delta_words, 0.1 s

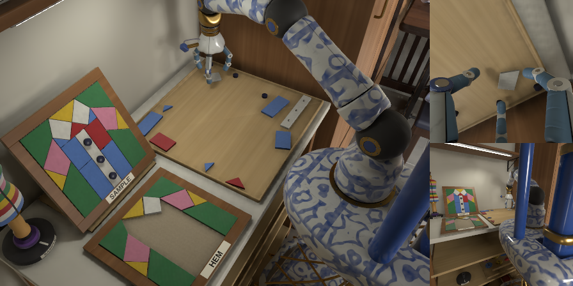R -17 791 1070, 0 100 1, 13 -1 99, 84, tips 0 -51 146, 44 25 146, -43 25 147. Base. Camera 845, -1 73 68, 100 1 0

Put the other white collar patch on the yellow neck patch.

R right 4 down 12 away 18 tipaway 0 open 1t500500500i500500500m500500500 B500500500
